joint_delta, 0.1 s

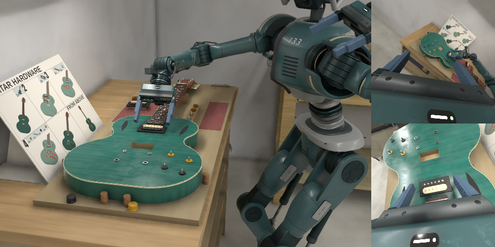R joints 72 25 -74 84 -95 47 -16, 572 39 105, 29 71 -64, 92 -38 0, 96. L joints 116 118 -25 138 128 -95 -134, 180 348 411, 89 -7 -46, 5 -97 24, 110. Torso joints 382. Base. Camera 699 1265 616, -17 -90 -39, -98 19 1

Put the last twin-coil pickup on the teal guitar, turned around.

R524548508556477515574500 L500500501500500500500500 B500500500
